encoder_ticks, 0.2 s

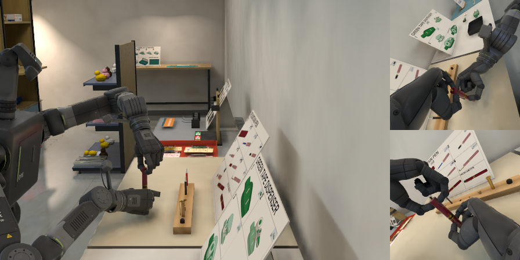R joints 51 42 -60 125 -160 35 -62, 472 27 50, 5 95 -29, 100 -6 -3, 2, tips 18 34 106, 19 58 107, 7 45 63, -10 43 56, -22 41 51. L joints 114 37 -91 110 93 -56 19, 475 16 119, -1 -4 -100, -53 85 -3, 4, tips 18 -33 106, 18 -59 108, 7 -45 63, -10 -43 56, -22 -42 51. Torso joints 174. Base. Camera 672 -1421 582, -3 98 -22, 100 3 -1
2627,2522,1369,3469,231,2448,1344,2,18,34,106,19,58,107,7,45,63,-10,43,56,-22,41,51,3344,2466,1017,3297,3102,1411,2264,4,18,-33,106,18,-59,108,7,-45,63,-10,-43,56,-22,-42,51,174,0,0,2048

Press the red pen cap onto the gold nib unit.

2623,2521,1368,3469,228,2449,1344,0,20,54,95,23,39,94,7,45,63,-11,42,56,-21,41,51,3347,2467,1020,3297,3106,1407,2262,0,19,-43,101,20,-47,101,7,-45,63,-11,-43,56,-21,-41,51,174,0,0,2048
